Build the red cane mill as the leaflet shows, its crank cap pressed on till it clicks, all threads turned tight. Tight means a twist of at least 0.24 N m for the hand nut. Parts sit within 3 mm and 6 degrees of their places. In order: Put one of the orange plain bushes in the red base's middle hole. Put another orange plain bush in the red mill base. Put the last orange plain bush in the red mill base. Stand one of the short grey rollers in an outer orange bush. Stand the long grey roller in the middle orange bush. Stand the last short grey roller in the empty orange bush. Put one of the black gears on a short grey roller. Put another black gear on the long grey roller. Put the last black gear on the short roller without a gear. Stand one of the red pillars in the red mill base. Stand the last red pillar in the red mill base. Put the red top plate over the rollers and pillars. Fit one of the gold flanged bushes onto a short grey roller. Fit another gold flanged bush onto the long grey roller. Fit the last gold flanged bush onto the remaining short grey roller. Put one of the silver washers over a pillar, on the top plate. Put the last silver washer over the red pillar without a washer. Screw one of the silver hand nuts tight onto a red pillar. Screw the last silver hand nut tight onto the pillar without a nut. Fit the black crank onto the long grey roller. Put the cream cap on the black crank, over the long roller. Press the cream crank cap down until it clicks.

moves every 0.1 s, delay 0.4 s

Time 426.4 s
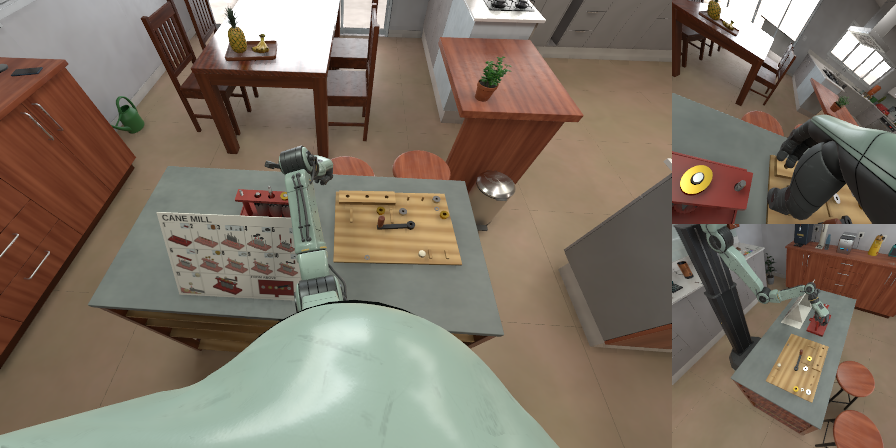C556 R489678412500600502545499589043t519525648i530587650m509587650r486549580e496645301 E511556

R548520504500519499500
R547521504500518500500
R547523504500518500500
R546523504500517499500
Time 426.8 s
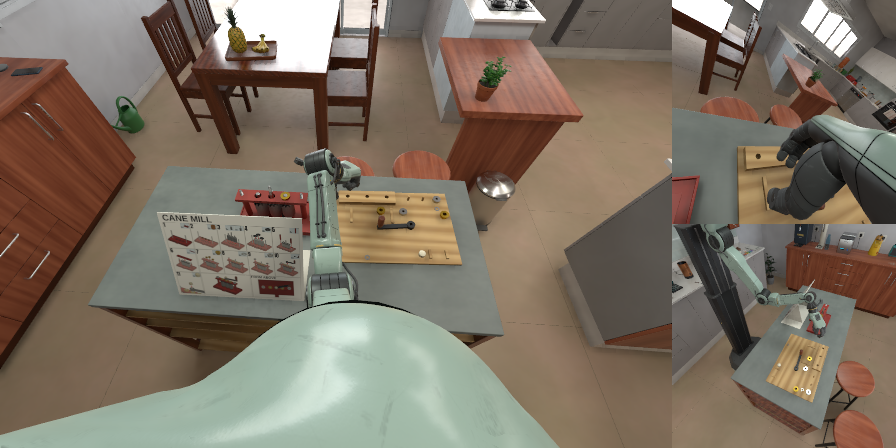C556 R511686414500600501568500573043t519525648i530587650m509587650r486549580e502643305 E511556

R540523503500514499500
R533522502500509500500
R520518501500505500500
R508513500
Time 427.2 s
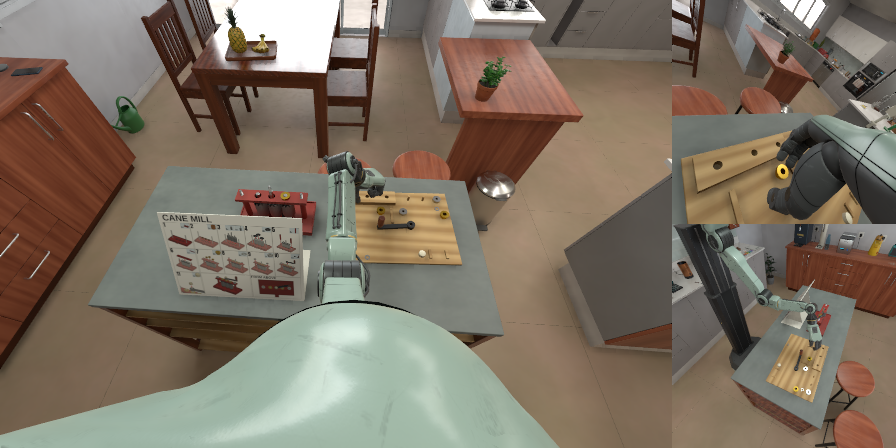C556 R533696416499600500586500551043t519525648i530587650m509587650r486549580e508638312 E511556

R501507501
R499503501
hold
hold
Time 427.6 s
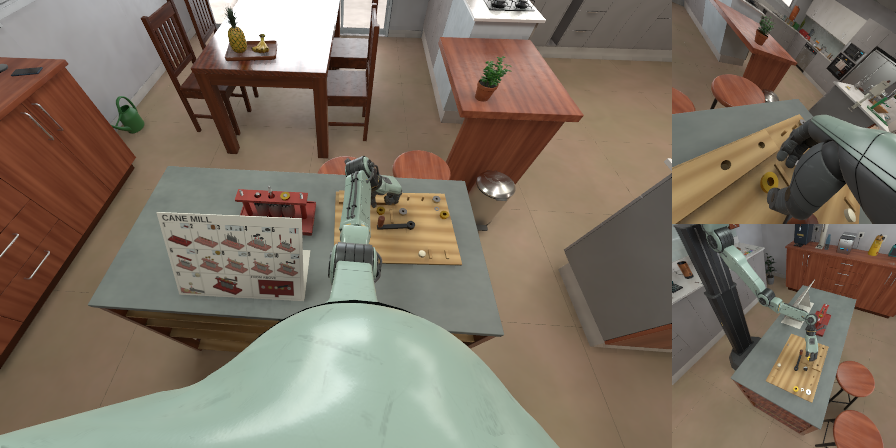C556 R545705417499600500592501540043t519525648i530587650m509587650r486549580e512633317 E511556

hold
R500505499
R500511498
R500515498
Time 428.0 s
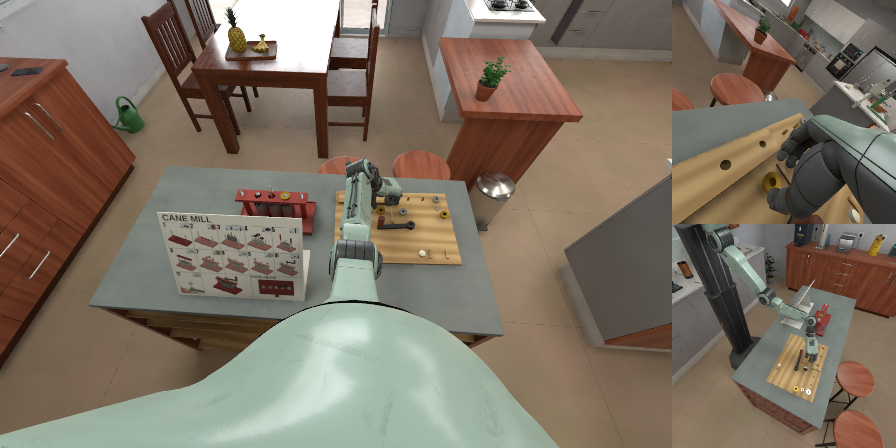C556 R545706417500600500592500540043t519525648i530587650m509587650r486549580e512633317 E511556

R500516499
R500514500
R500510500
hold
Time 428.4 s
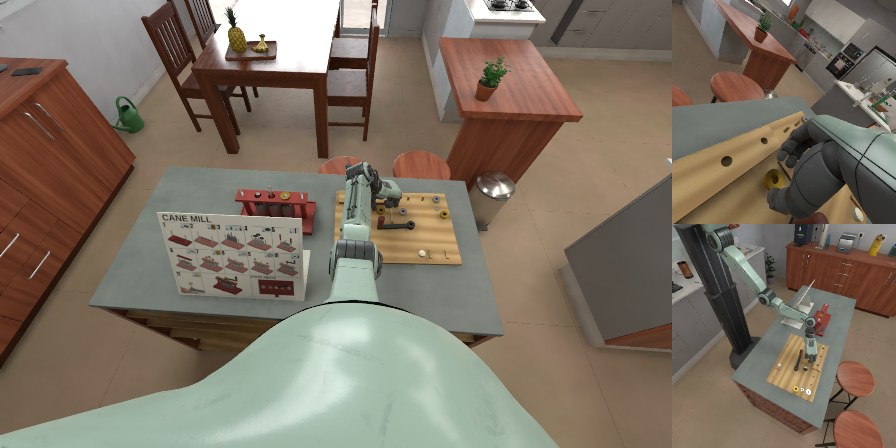C556 R545710417500600500592500540043t519525648i530587650m509587650r486549580e512632318 E511556

R499501499
hold
R500500500
Rt500501500i500498500m499498500
